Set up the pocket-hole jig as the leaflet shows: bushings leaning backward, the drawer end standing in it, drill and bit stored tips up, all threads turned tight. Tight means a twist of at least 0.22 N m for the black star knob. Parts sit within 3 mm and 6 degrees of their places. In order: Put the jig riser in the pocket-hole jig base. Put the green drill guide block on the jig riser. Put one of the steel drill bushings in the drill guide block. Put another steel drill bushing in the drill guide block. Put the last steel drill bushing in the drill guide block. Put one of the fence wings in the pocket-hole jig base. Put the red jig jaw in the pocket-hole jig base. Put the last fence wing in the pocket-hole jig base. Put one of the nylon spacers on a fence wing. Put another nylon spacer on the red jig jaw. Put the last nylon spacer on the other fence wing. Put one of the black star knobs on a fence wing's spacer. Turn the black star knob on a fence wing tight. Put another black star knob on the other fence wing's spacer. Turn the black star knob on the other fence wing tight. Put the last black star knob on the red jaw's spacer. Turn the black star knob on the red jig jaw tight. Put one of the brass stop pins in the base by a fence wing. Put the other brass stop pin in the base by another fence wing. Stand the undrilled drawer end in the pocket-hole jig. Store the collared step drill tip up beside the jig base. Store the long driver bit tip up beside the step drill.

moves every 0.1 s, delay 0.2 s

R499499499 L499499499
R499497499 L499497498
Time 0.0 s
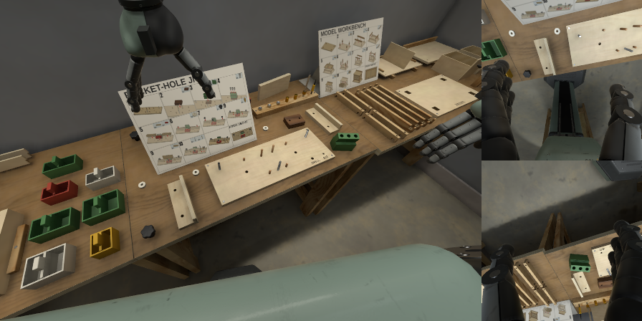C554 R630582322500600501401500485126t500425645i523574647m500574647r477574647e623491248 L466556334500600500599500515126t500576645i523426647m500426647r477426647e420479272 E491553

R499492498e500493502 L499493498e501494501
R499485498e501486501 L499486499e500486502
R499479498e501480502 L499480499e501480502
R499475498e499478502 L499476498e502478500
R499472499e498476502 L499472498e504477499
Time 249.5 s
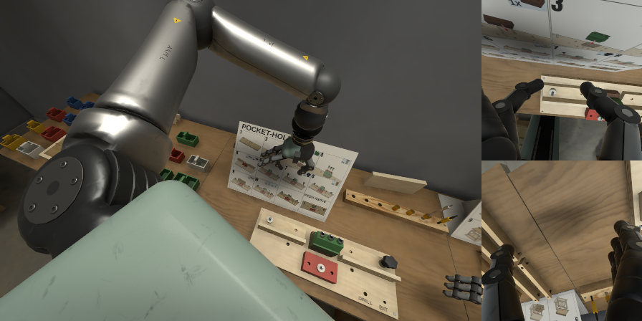C553 R660651244500600500426500567126t500425645i523574647m500574647r477574647e634544184 L543630340500600500594500467048t500534644i523398629m500468647r477398629e478528356 E542553

hold
hold
hold
hold
L499484499
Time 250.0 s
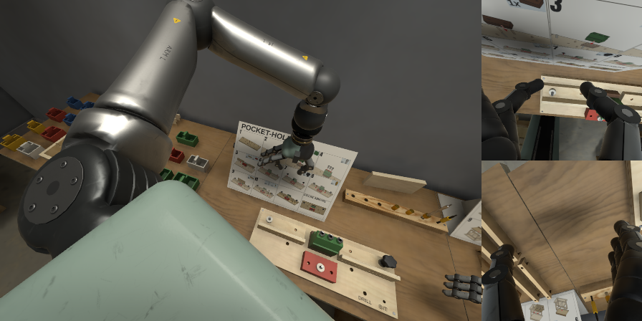C553 R660651245500600500426500567126t500425645i523574647m500574647r477574647e634544184 L543630340500600500594500467048t500534644i523398629m500468647r477398629e478528355 E542553

L497469502
L494461514e488474494
L489463526e485471492
L487470537e483481495
L485478545e484491498
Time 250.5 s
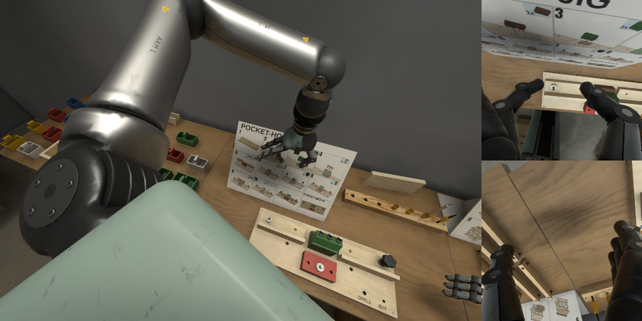C553 R660651245500600500426500567126t500425645i523574647m500574647r477574647e633544184 L542619342500600500594500467048t500534644i523398629m500468647r477398629e474521354 E542553

L483484548
L482486549
L482489547501498500500
L482492548501494500500
L481498545500489500500
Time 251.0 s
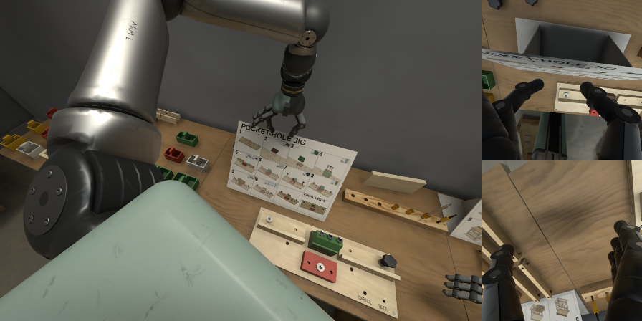C553 R660651245500600500426500567126t500425645i523574647m500574647r477574647e634544184 L535607366500600499594500467048t500534644i523398629m500468647r477398629e464515353 E542553

L478504545500484500500
L473513540501482501500
L469520534501482500500
L466525527501482500500e487515505
L465527522501482500500e486519506
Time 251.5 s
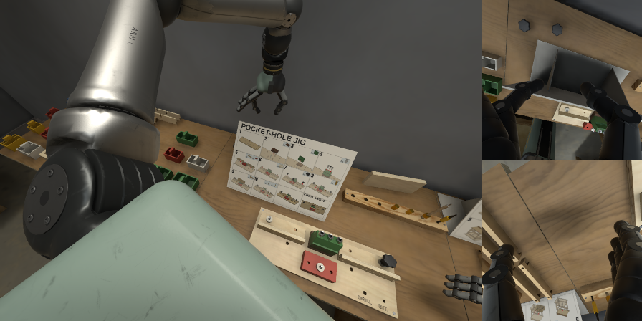C553 R660651245500600500426500567126t500425645i523574647m500574647r477574647e634544184 L523608391500600499599500489048t500534644i523398629m500468647r477398629e461519355 E542553

L465530518501482500500
L465534515501482500500
L471537513501483500500
L476541511500483500500
L482545507500482499500
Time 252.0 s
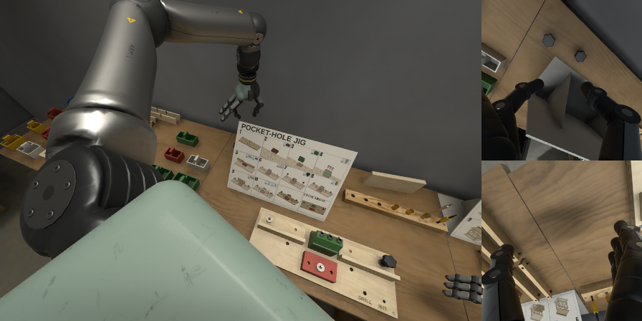C553 R660651245500600500426500567126t500425645i523574647m500574647r477574647e634544184 L505624403500600500597500524048t500534644i523398629m500468647r477398629e451530358 E542553

L489546504501483499500e501532504
L494549501501482500500e505536504
L497548500500483500500
L499543499500486500500
L500535498501490499500
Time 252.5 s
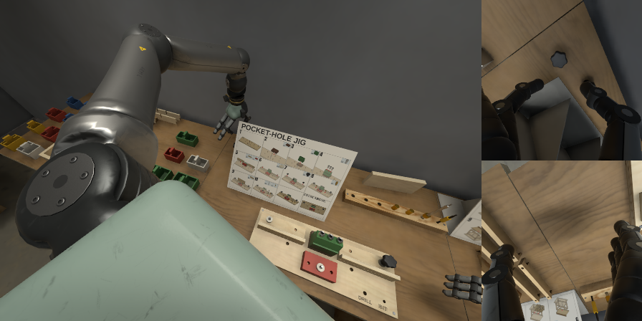C553 R660651245500600500426500567126t500425645i523574647m500574647r477574647e634544184 L497650407500600500584500554048t500534644i523398629m500468647r477398629e450546359 E542553

L500519498501495499500
L499506499
hold
hold
L497507498
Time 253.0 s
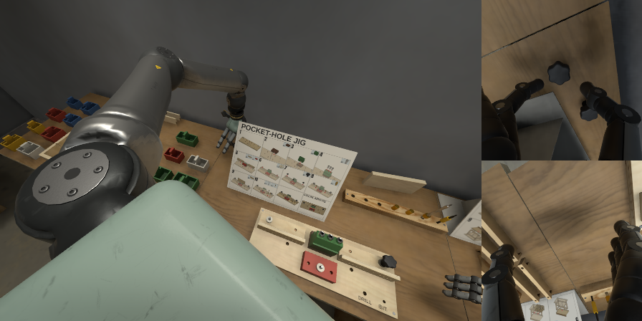C553 R660651245500600500426500567126t500425645i523574647m500574647r477574647e634544184 L497665407500600500574500567048t500534644i523398629m500468647r477398629e453555360 E542553

L495515498
L496518498
L499517498
L499510498
L499503499
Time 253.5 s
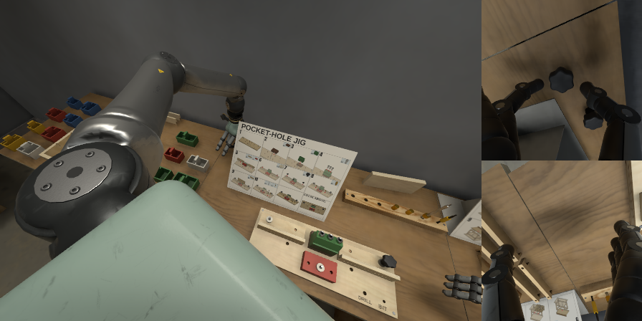C553 R660651245500600500426500567126t500425645i523574647m500574647r477574647e634544184 L495670407500600500574500567048t500534644i523398629m500468647r477398629e454558360 E542553

R499499499
hold
Lt500499500m500502500
Lt500496500m500505500
hold
Lt500496500m500505500
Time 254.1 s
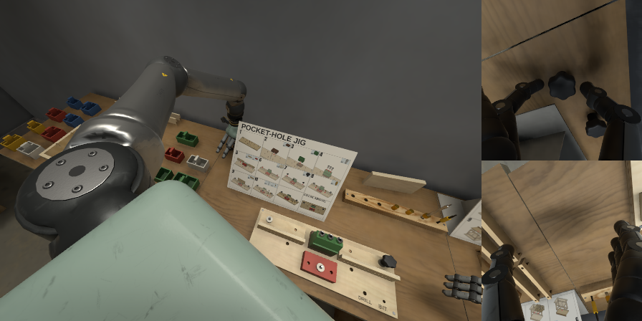C553 R660651245500600500426500567126t500425645i523574647m500574647r477574647e634544184 L495673407500600500574500567047t500534644i523398629m500469647r477398629e454559360 E542553

Lt500496500m500505500
Lt500496500m500505500
Lt500496500m500505500
Lt500496500m500505500
Lt500496500m500502500
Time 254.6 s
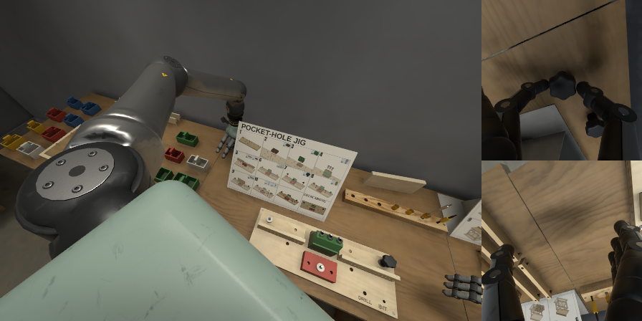C553 R660651245500600500426500567126t500425645i523574647m500574647r477574647e634544184 L495673407500600500574500567034t500528645i523398629m500476647r477398629e454559360 E542553

Lt500497499i500501501m500506498r500501501
Lt500494498i500505504m500512496r500503503
Lt500491497i500506505m500517494r500505504
Lt500490497i500506505r500506505
Lt500489497i500506505r500506505
Li500506505m500516495r500506505
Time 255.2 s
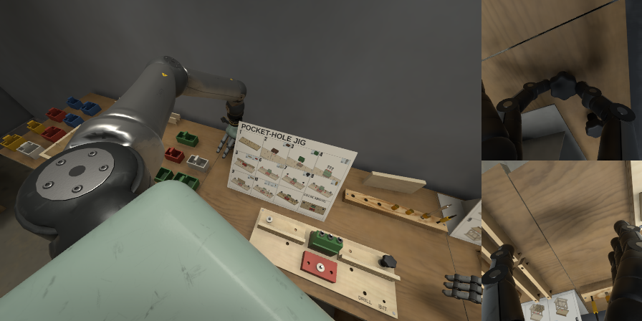C553 R660651245500600500426500567126t500425645i523574647m500574647r477574647e634544184 L495673407500600500574500567030t500527644i523401632m500479646r477400631e454559360 E542553

Li500507505r500507505
Li500506504r500507504
L500497499r500507504
L500489499i500504502r500507504
L498479498i500504502r500507504
